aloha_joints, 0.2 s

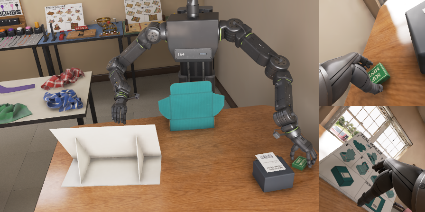R joints -7 52 -10 116 9 -27 43, 527 -304 901, 57 8 -82, 81 11 57, 81, tips 13 -10 103, 17 89 104, 3 90 105, -11 90 102, -23 86 87. L joints 55 45 -72 52 36 -56 81, 606 481 773, 0 0 -100, -56 -83 0, 61, tips 13 -5 104, 17 -79 107, 4 -76 105, -11 -76 102, -23 -78 91. Torso joints 733. Base. Camera 1770 137 1666, -86 -18 -47, -16 98 -8
[0.956, 0.781, -1.262, 0.903, 0.620, -0.982, 1.410, 0.75, 0.013, -0.005, 0.104, 0.017, -0.079, 0.107, 0.004, -0.076, 0.105, -0.011, -0.076, 0.102, -0.023, -0.078, 0.091, -0.119, 0.906, -0.167, 2.019, 0.152, -0.467, 0.744, 1.00, 0.013, -0.010, 0.103, 0.017, 0.089, 0.104, 0.003, 0.090, 0.105, -0.011, 0.090, 0.102, -0.023, 0.086, 0.087, 0.733, 0.000, 0.000, 0.000]

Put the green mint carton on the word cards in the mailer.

[0.947, 0.764, -1.263, 0.874, 0.610, -0.961, 1.416, 0.72, 0.013, -0.010, 0.104, 0.017, -0.087, 0.105, 0.004, -0.071, 0.105, -0.011, -0.071, 0.102, -0.023, -0.073, 0.092, -0.119, 0.906, -0.167, 2.018, 0.154, -0.466, 0.745, 1.00, 0.013, -0.011, 0.103, 0.017, 0.089, 0.104, 0.003, 0.090, 0.106, -0.011, 0.090, 0.102, -0.024, 0.089, 0.086, 0.733, 0.000, 0.000, 0.000]
